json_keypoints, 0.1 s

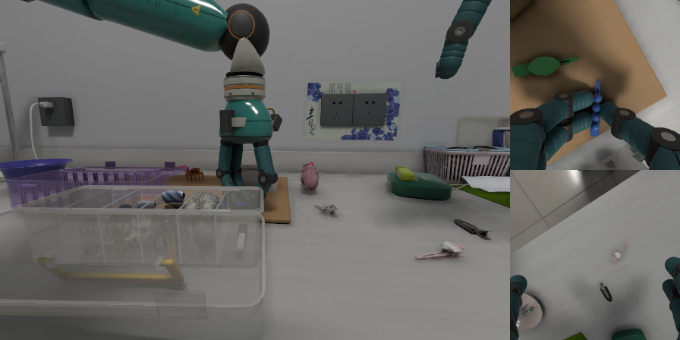R 438 -33 942, 0 0 -100, 0 100 0, 126, tips 0 -75 146, 12 74 147, -12 74 147. L 456 268 775, 1 -1 -100, -17 -99 1, 5, tips 0 13 146, 12 -10 147, -12 -10 146. Base. Head 34 10. Camera 163 52 884, 81 56 -17, 56 -83 0
{"right": {"points": [438.1, -33.0, 1062.3, 438.0, -106.0, 942.3, 438.3, 40.1, 942.3], "thumb": [0.0, -74.9, 145.6], "index": [11.5, 73.6, 146.7], "middle": [-11.5, 73.7, 146.7]}, "left": {"points": [455.1, 269.2, 895.0, 453.9, 255.2, 775.2, 458.1, 280.3, 774.9], "thumb": [0.0, 12.8, 146.0], "index": [11.5, -9.6, 146.5], "middle": [-11.5, -9.8, 146.3]}, "base": [0.0, 0.0, 0.000], "head": [0.599, 0.174]}

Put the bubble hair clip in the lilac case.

{"right": {"points": [438.4, -32.6, 1062.3, 438.3, -105.7, 942.3, 438.5, 40.4, 942.3]}, "left": {"points": [453.9, 274.5, 901.0, 452.7, 264.0, 781.1, 455.7, 283.8, 781.0], "thumb": [0.0, 3.3, 142.2], "index": [11.5, -5.0, 144.2], "middle": [-11.5, -7.2, 144.9]}}
